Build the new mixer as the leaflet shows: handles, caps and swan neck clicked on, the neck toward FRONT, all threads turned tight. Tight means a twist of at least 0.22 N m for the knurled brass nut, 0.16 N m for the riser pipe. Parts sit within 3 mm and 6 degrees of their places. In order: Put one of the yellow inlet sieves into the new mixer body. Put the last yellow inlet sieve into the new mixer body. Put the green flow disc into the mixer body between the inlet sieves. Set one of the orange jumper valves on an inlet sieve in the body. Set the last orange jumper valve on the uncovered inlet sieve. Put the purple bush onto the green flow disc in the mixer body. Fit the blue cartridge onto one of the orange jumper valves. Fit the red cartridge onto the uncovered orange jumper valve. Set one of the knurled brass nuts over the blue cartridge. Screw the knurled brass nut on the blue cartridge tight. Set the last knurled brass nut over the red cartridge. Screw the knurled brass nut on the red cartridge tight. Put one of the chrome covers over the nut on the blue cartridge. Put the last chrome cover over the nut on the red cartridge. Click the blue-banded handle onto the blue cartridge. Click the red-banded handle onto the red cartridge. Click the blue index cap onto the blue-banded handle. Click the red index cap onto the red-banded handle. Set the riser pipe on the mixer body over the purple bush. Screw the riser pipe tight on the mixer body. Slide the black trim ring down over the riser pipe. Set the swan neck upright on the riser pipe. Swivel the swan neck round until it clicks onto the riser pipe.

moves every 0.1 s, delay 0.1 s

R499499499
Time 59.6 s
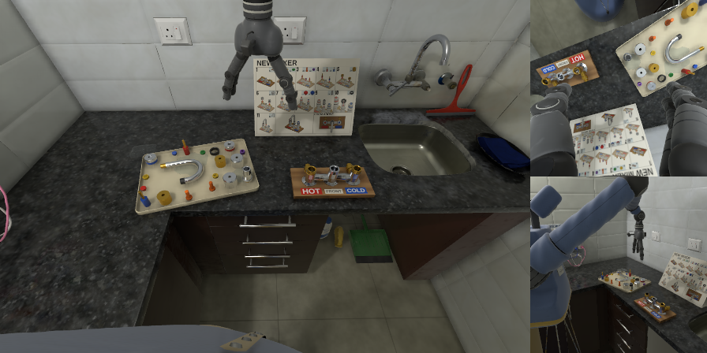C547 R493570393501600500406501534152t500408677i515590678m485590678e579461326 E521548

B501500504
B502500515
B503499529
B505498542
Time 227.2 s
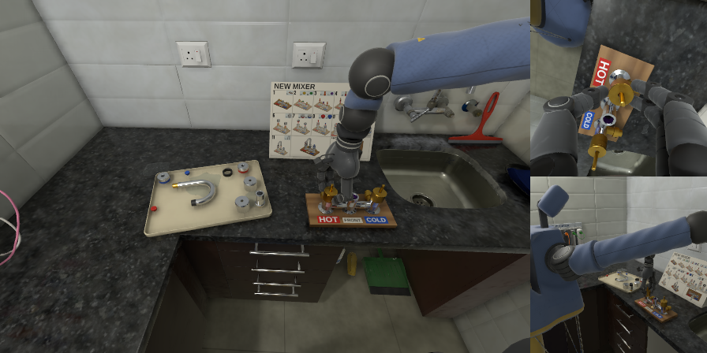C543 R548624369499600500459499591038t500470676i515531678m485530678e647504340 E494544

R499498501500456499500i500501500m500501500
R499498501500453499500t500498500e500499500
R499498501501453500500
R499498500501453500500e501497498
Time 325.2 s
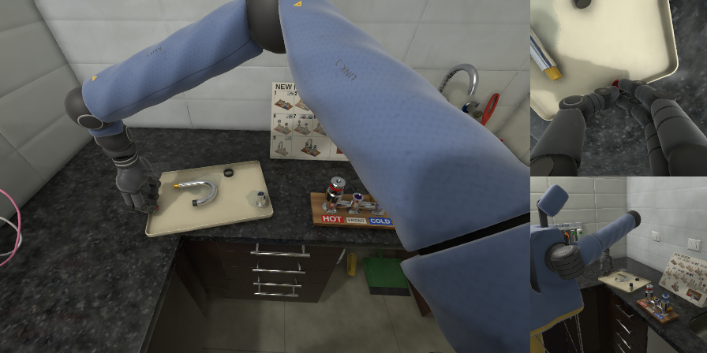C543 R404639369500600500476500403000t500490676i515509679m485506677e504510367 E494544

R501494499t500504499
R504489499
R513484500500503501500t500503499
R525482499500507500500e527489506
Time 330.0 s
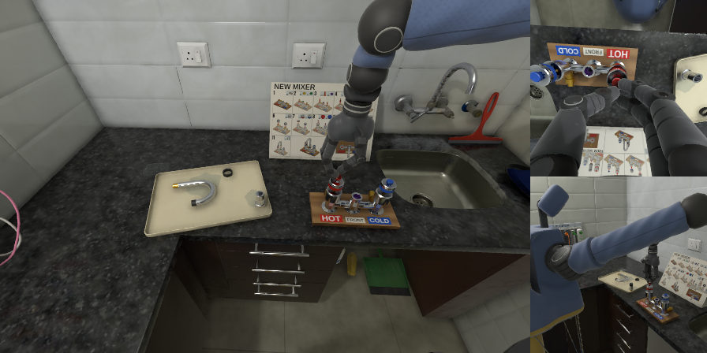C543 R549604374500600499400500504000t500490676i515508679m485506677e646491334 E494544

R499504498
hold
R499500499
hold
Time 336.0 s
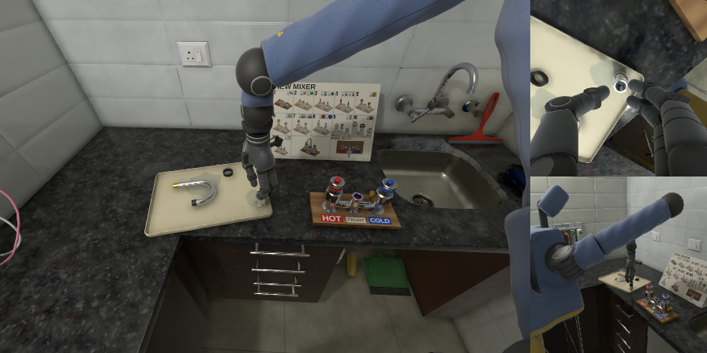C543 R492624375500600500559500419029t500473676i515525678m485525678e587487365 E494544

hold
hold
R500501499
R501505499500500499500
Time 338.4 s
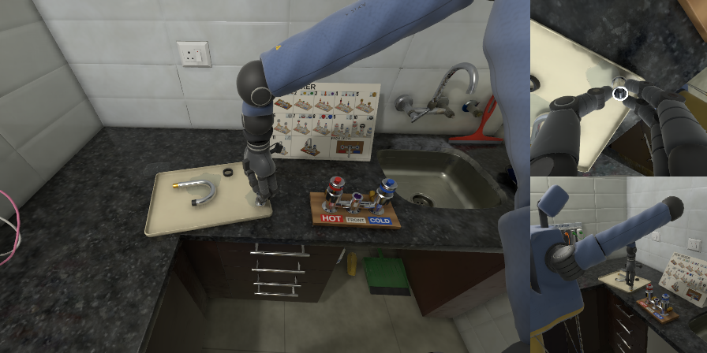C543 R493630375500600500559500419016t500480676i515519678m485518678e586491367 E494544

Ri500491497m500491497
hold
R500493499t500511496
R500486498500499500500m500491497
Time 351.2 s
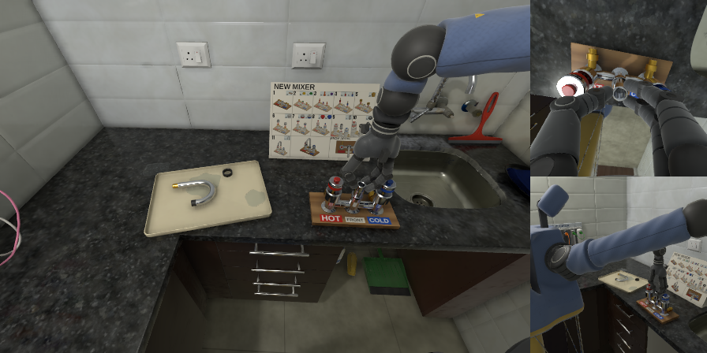C543 R568614370500600500600500490016t500480676i515518678m485519678e659496322 E494544

R499498500500549500500
R499498500500548500500i500491497e502504500
R499498500500548500500
R499498500500548500500e503505499
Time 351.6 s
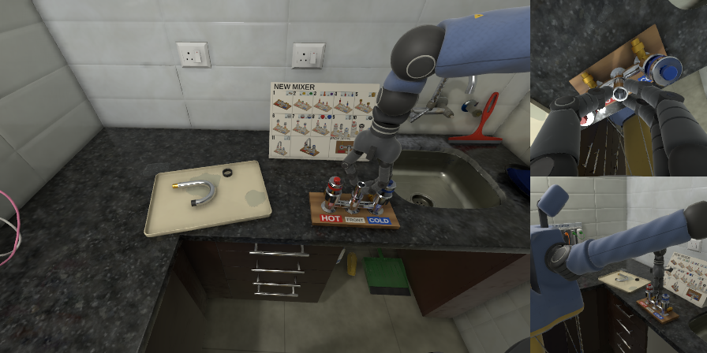C543 R568615371500600500568500427015t500480676i515518678m485519678e659497323 E494544

R500498500500548500500
R500498500501549500500e503505498
R500498499501549500500
R500498499500548500500e504506498
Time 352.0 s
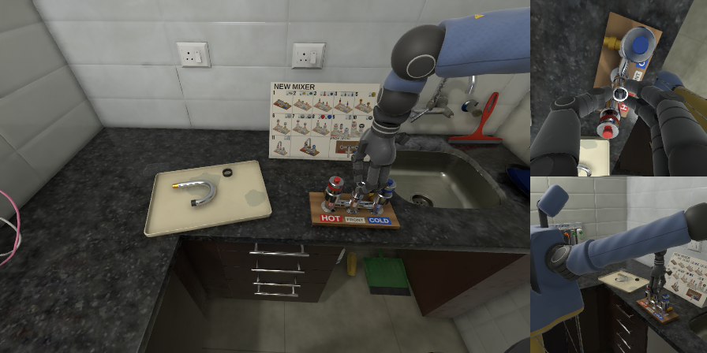C543 R569614371500600500501500400015t500480676i515518678m485519678e659499323 E494544

R500499499500548500500
R500498499500549500500e504505498
R500498499500548500500
R499499499501548500500e503504498
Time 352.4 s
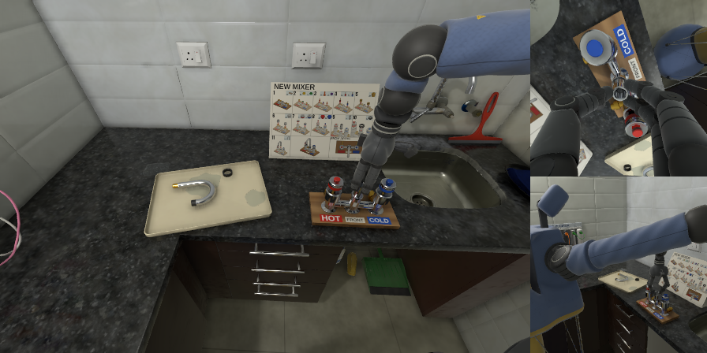C543 R569615371500600499435500424015t500480676i515518678m485519678e660500323 E494544

R499499499501548500500
R499498499500549500500e504505498
R499499499500549500500
R499499499500548500500e503504498
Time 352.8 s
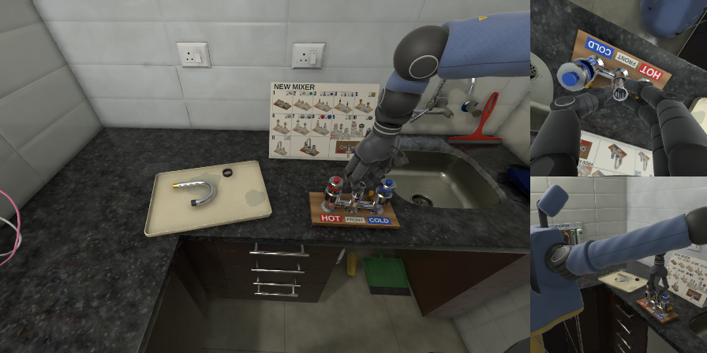C543 R569615370500600500401500487015t500480676i515518678m485518678e661502323 E494544

R499499498500548500500
R499499498500548500500e503504498
R499499499500549500500
R499499499500549500500
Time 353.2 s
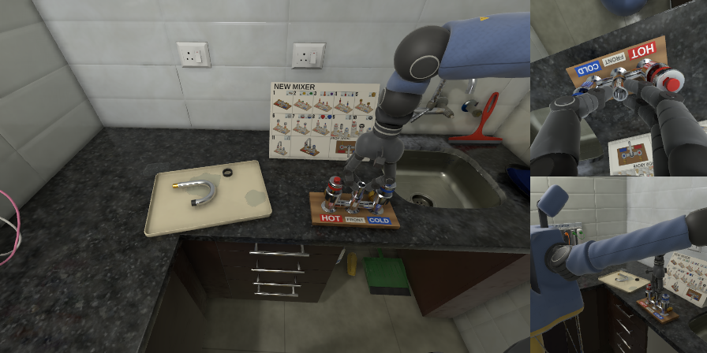C543 R569615370500600500417500556015t500480676i515517678m485518678e661502323 E494544

R499499499500548500500e502504499
R498499499500548500500
R498499499500546499500
R499499499500542500500e502503499
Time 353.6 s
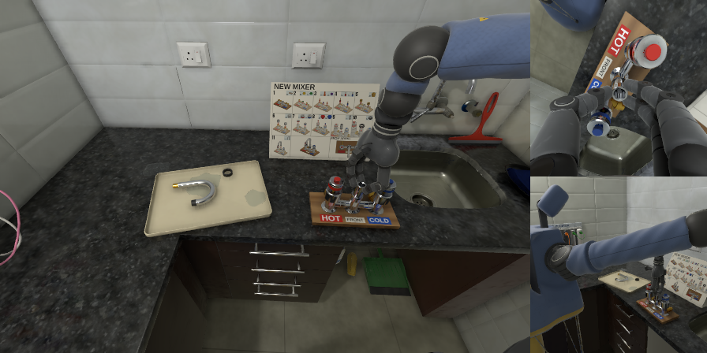C543 R569615370500600500465500594015t500480676i515517678m485518678e661503323 E494544

R499499499500531500500
R499499498500515500500
hold
hold
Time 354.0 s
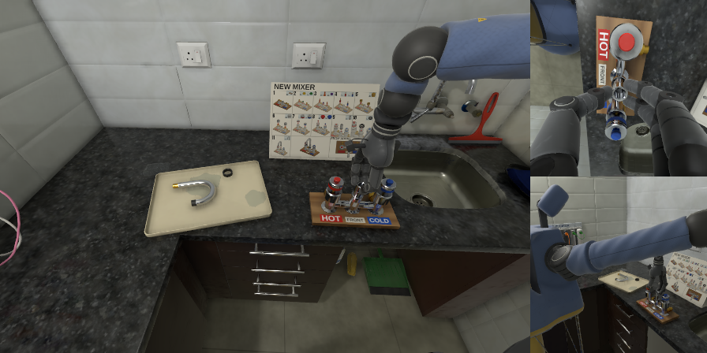C543 R568615369500600500501500600015t500480676i515517678m485518678e661503323 E494544

R499499499500499500500t500510497i500493498m500492497
R499499499500498500500t500504499i500497499m500497499
R499498498500497500500t500499500i500501500m500501500
R499498498500494500500t500498500i500502500m500502500
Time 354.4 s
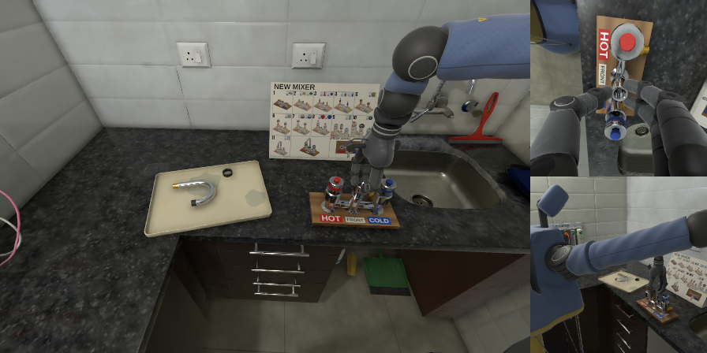C543 R568615369500600500499500600017t500479676i515518678m485519678e661503323 E494544

R500498499500482500500t500497500i500503500m500503500
R500498499500470500500t500497500e502502498
R500498499500461500500m500502500
R500497499501455500500t500501500e500498497
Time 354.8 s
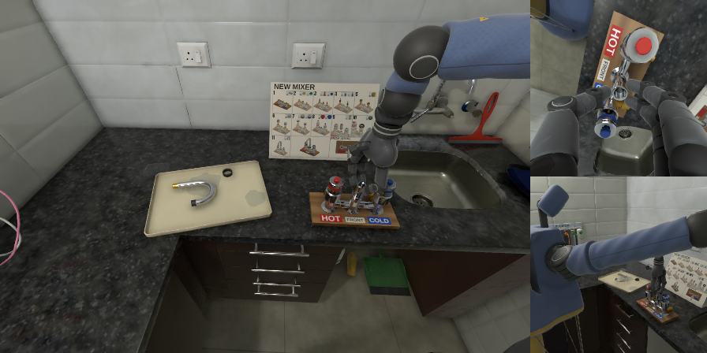C543 R569615369500600500459500591023t500475676i515521678m485522678e662503323 E494544

R500497499501453500500t500501500
R500497500500453499500
R500498500500452499500i500502500m500501500e501500499
R500498500500452500500
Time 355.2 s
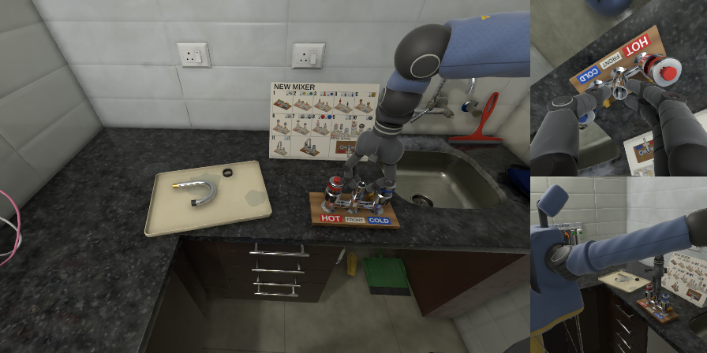C543 R569614370500600500410500543023t500476676i515522678m485522678e661502322 E494544

R499497500500453500500e501499498
R499498500500453500500t500499500
R499498500500453499500e501498499
R499499500500452499500
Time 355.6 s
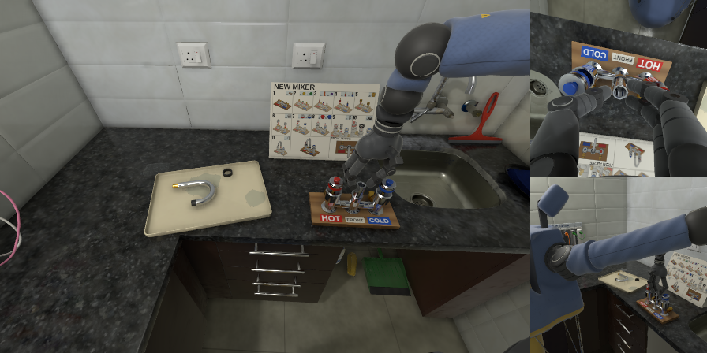C543 R569614370500600500402500482024t500476676i515523678m485523678e661501322 E494544

R498498500500452500500e500499499
R498499500500453500500
R498498500501453500500e500499499
R498498499501453500500
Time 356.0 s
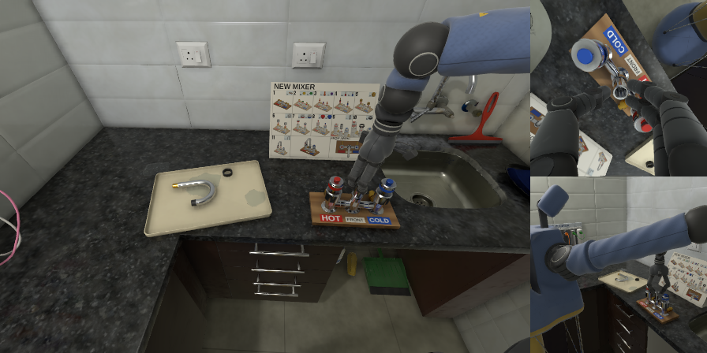C543 R569614371500600500438500422025t500476676i515523678m485523678e660500322 E494544

R498498499500452500500e500499499
R498499499500452500500
R497499499500453500500e499499500
R498499498500453500500
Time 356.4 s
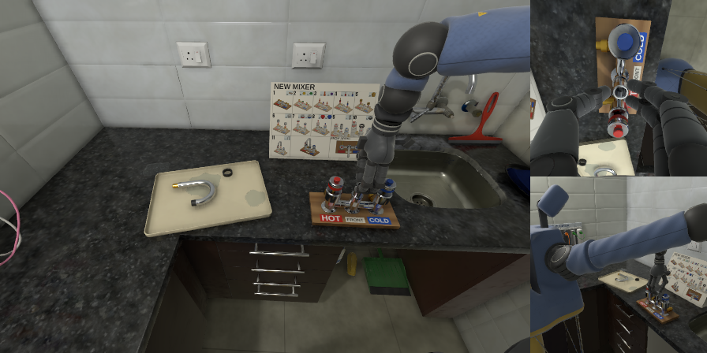C543 R568614371500600500513500401025t500475676i515523678m485523678e659498323 E494544

R498498499500452500500e500498499
R498498499501453500500
R498498498501453500500e499499499
R498499497500453500500
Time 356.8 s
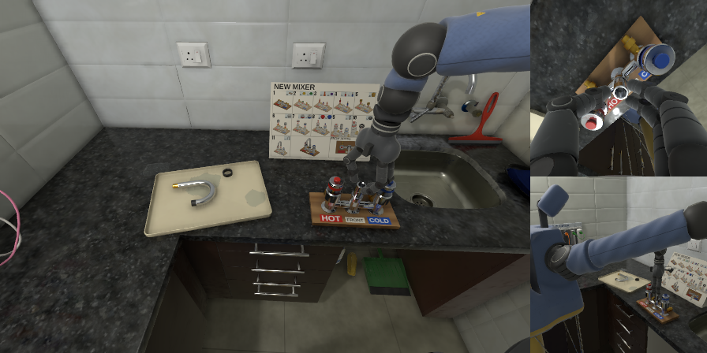C543 R568614371500600500575500433025t500475676i515523678m485523678e659497322 E494544

R498499498500452500500e500500499
R499501498500452500500
R499501498500453500500t500501500i500498500m500498500e501500499
R499501498500456500500t500504500i500495500m500494500
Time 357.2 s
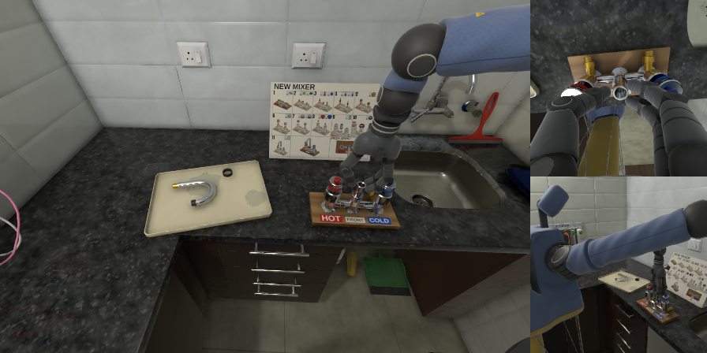C543 R568614370500600500600500499025t500476676i515523678m485523678e658496322 E494544

R499500498501462500500i500495500
R499499498501473500500t500504500i500495500m500494500
R499498499500487500500t500501500i500499500m500498500
R498499500500506500500t500505498i500495498m500496498e500499499
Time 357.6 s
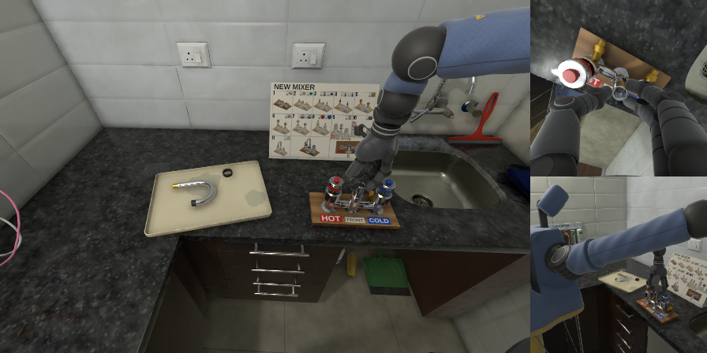C543 R568615370500600500592500539018t500478677i515520679m485519679e659496322 E494544

R498499500500524500500t500510496i500491496m500493496
R498499500500537500500t500513495i500490496m500490496
R499499501500545500500e503505500
R499498501500549500500m500490497
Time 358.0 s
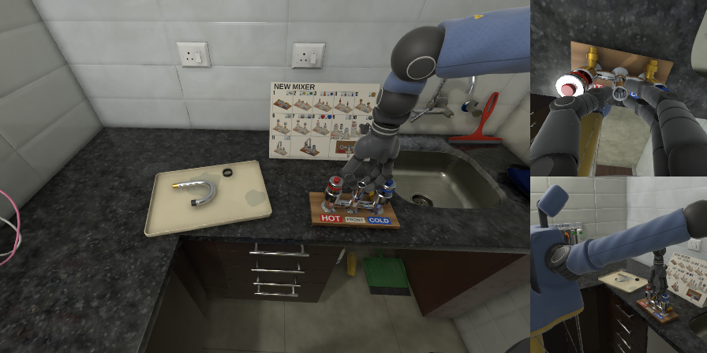C543 R568615370500600500600500491016t500480676i515518678m485518678e658496323 E494544

R499498500500550500500e503505499
R500498501500550500500i500490497
R500498500501549500500t500511496e503505498
R500498500501549500500
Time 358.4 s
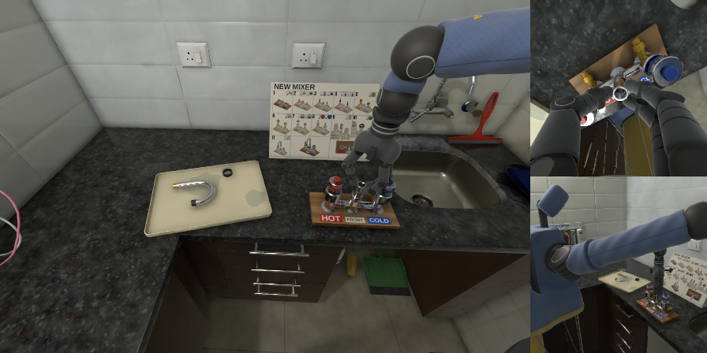C543 R568615371500600500575500433016t500480676i515518678m485518678e659497323 E494544

R500498500500549500500e503505499
R500499500500549500500
R500499500500548500500e503505499
R501499499500548500500
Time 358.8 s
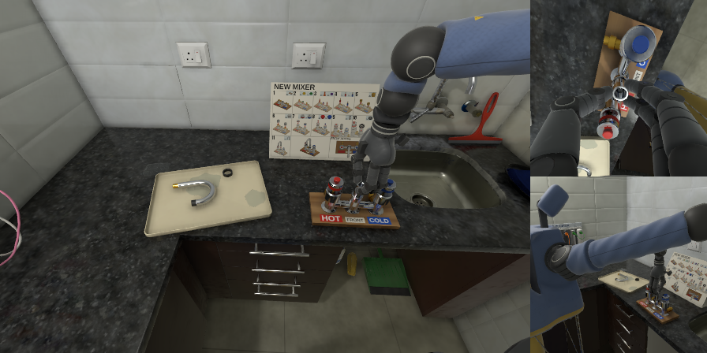C543 R568615371500600500502500400016t500480676i515518678m485518678e660499323 E494544

R500499499500548500500e504505498
R500499499500548500500
R500499498500548500500e503505498
R500499498500549500500
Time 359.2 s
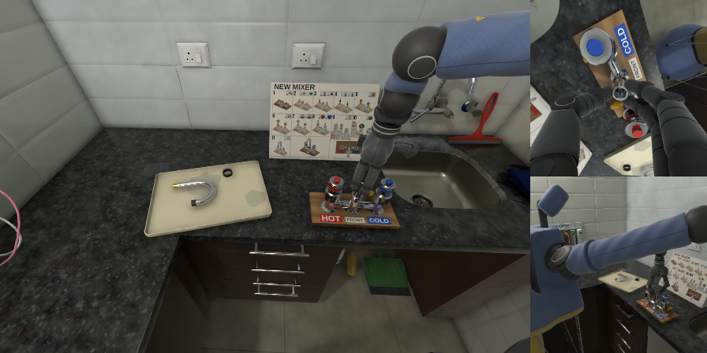C543 R569615371500600500443500418015t500480676i515518678m485518678e660500323 E494544

R500499498500549500500e503505498
R500499498500548500500
R499499498500548499500
R499499498500548499500e502503500
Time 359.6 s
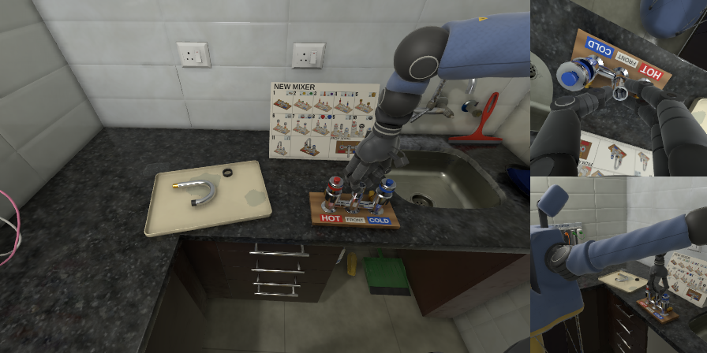C543 R569615370500600500401500486015t500480676i515518678m485518678e661502323 E494544

R499499498500548500500
R499499497500549500500e504505498
R499499498500548500500
R498499498500548500500e502504499
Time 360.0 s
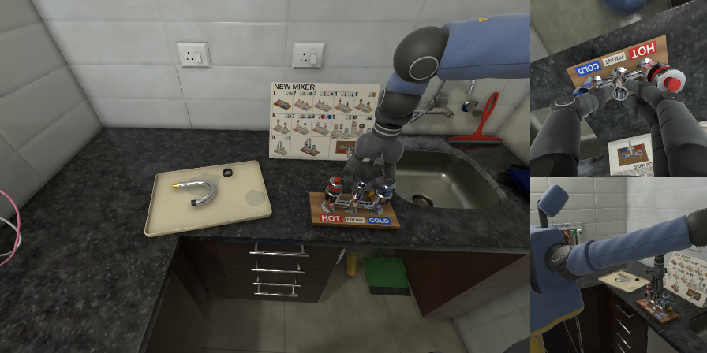C543 R569615370500600500417500555015t500480676i515518678m485518678e661503323 E494544

R498499498500549500500
R498499498500549500500e502504499
R498499498500546500500
R498499499500541500500
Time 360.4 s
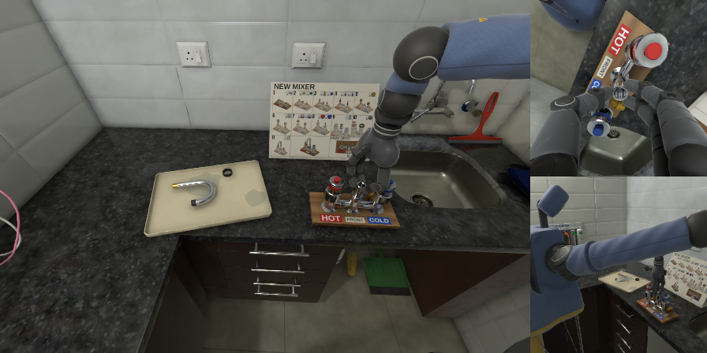C543 R569615369500600500466500594015t500480676i515518678m485518678e661503323 E494544

R498499499500531500500e502503499
R498499499500516500500
hold
Rt500510496i500491496m500492497
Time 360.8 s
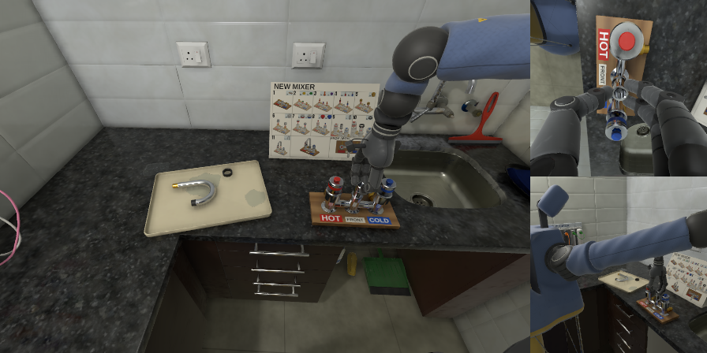C543 R568615369500600500502500600015t500480676i515518678m485518678e661503323 E494544

Rt500511496i500490496m500491497
R499499499500499500500t500506498i500495498m500495498
R499499499500498500500t500501500i500499500m500499500
R499499499500497500500t500499500i500501500m500501500
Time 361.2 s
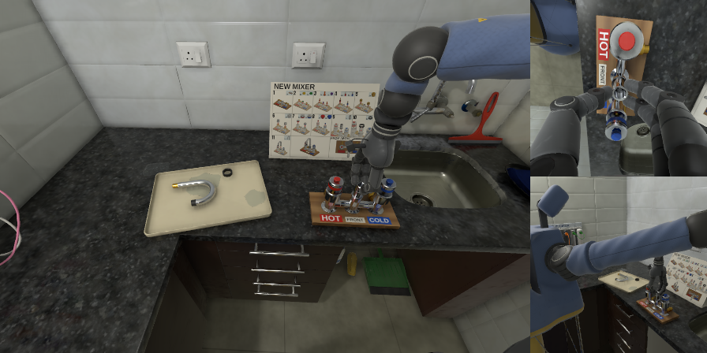C543 R568615369500600500500500600016t500479676i515518678m485518678e661503323 E494544

R499499498500496500500t500498500i500503500m500503500
R499499498501490500500t500497500i500504500m500504500
R499498499501478500500
R500497499500467499500t500499500m500502500e501499499
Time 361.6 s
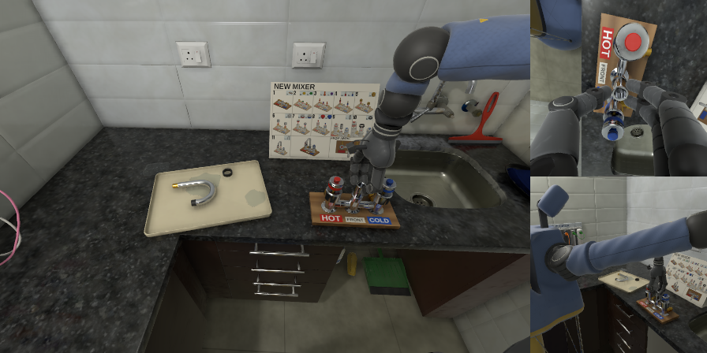C543 R569615369500600500488500599022t500477677i515522678m485521678e662504323 E494544

R500497499500459499500i500502500m500502500
R500497500500454500500i500501500e502499497
R500498500500452500500t500499500
R500497500500452500500e501500498
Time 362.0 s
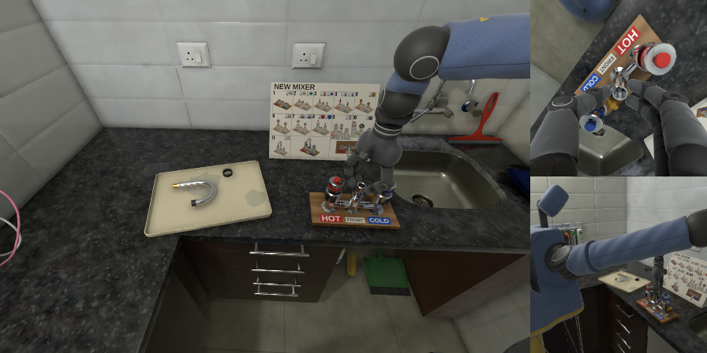C543 R569615370500600500426500567025t500476677i515524678m485523678e662503322 E494544

R500497500500452500500
R500497500500453500500e501498497
R499498500500453499500
R498498500501452499500
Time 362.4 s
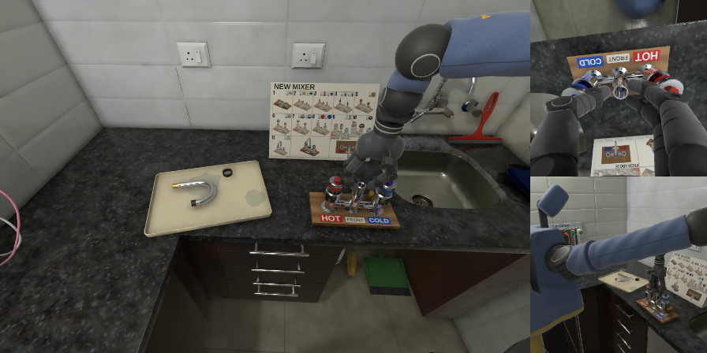C543 R569614370500600500400500502026t500475677i515524678m485524678e661501322 E494544

R498499500500452500500e501500499
R499499500500452500500
R499498500500453500500e500499499
R498498500500452500500
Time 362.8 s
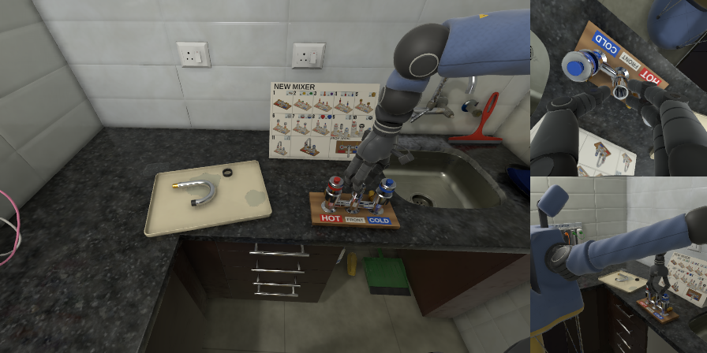C543 R569614371500600500423500436026t500475677i515524678m485524678e661500322 E494544

R498498500501452500500e499498499
R498499499501453500500
R498498499500452500500
R498499499500452499500e499499501
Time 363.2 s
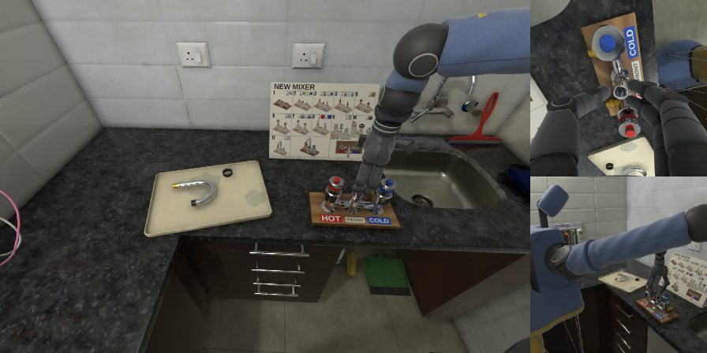C543 R569614371500600500485500401026t500475677i515524678m485524678e660499323 E494544

R498499499500452500500
R497499498500452500500e501498498
R498499498500453500500
R498498498501453500500e499499499
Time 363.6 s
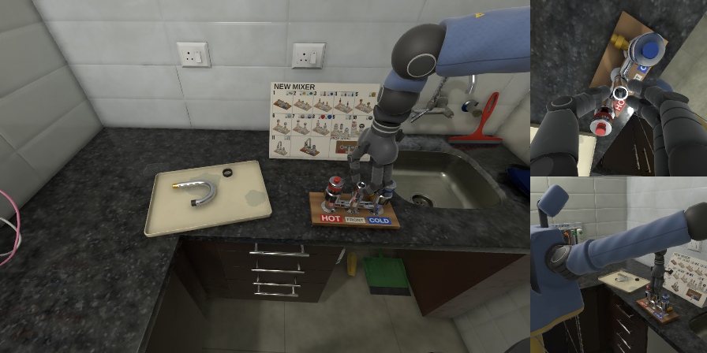C543 R568614371500600500553499415026t500475677i515524678m485524678e659497323 E494544

R498498499501452500500
R498498498500452500500e501499498
R498499498500453500500
R499498498500452500500e501499498
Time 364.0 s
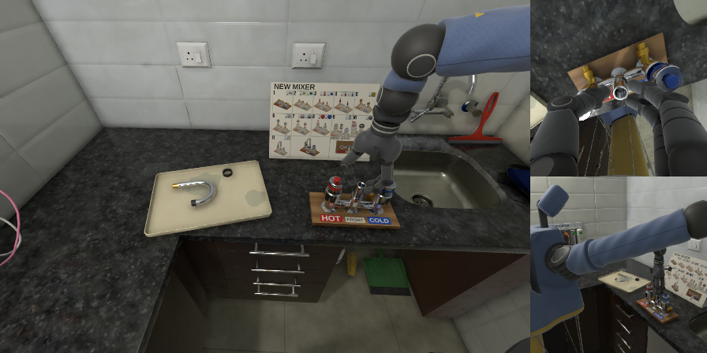C543 R568614371500600500596500471026t500475677i515524678m485524678e658496323 E494544

R499499497500452500500
R499500497500452500500
R499500498500453500500e500500499
R500500498500453500500t500503500i500497500m500497500
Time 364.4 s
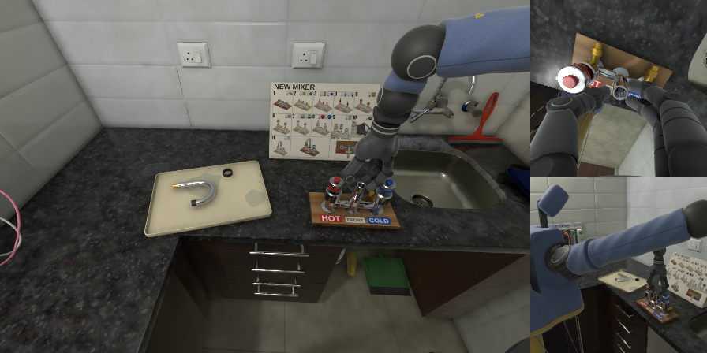C543 R568614370500600500594500533026t500475677i515524678m485524678e659496323 E494544

R499500498501457500500t500505500i500495500m500495500
R500500498501463500500t500505500i500495500m500495500e502500497
R500499499500475500500t500505500i500495500m500495500
R499498499500489499500t500500499i500495500m500501500
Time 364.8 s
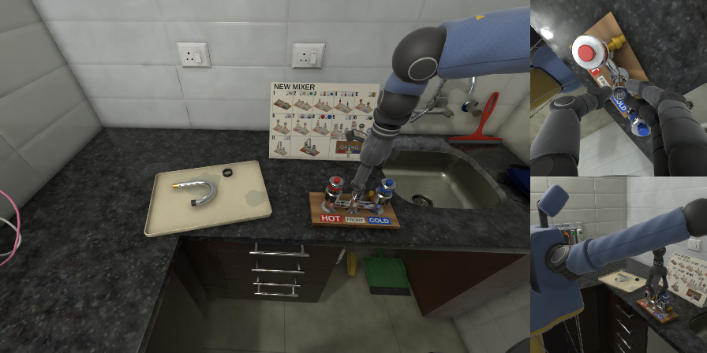C543 R568615370500600500557500582019t500478677i515519678m485519678e658494322 E494544

R499499499500507500500t500507497i500495498m500495498
R498499500500525500500t500516493i500489495m500488495
R498499500500538500500t500524490i500484493m500482493e503505500
R498499500500545500500t500521491i500486494m500484494
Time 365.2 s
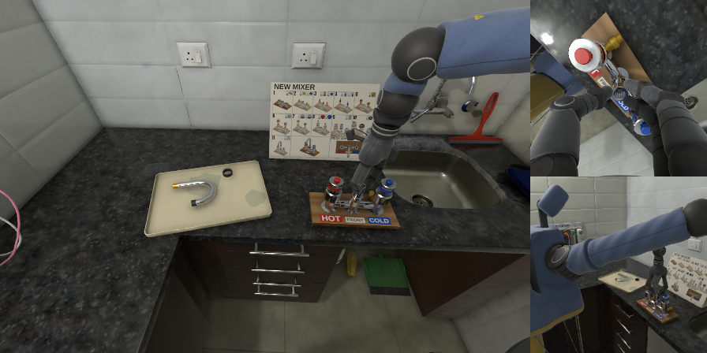C543 R568615370500600500579500562015t500480676i515517677m485518678e658495323 E494544

R499498500500547500500t500522490i500485494m500482493e502504500
R499498500500548500500
R499499500500549500500e503505499
R499499500500548500500
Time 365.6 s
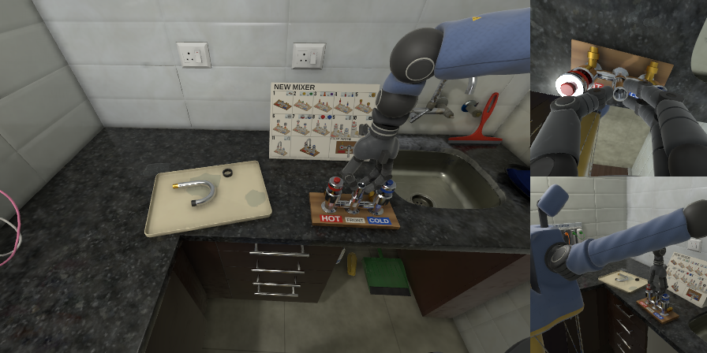C543 R568615370500600500600500504014t500481676i515517677m485518678e658496323 E494544

R499499500501548500500e503505499
R500499500501548500500
R500499500500548500500e503506499
R500499500500549500500
